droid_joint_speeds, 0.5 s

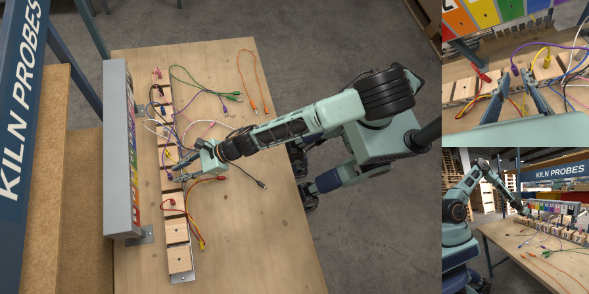R joints -36 48 -31 105 -15 -18 39, 718 101 117, 77 0 -64, 1 -100 0, 30. Torso joints 383. Base. Camera 664 421 1008, -10 -40 -91, -99 16 4

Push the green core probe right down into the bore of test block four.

[-0.16, -0.62, -0.10, 0.46, -0.18, 0.27, -0.05, 0.78, 0.001, 0.000, 0.000, 0.000]
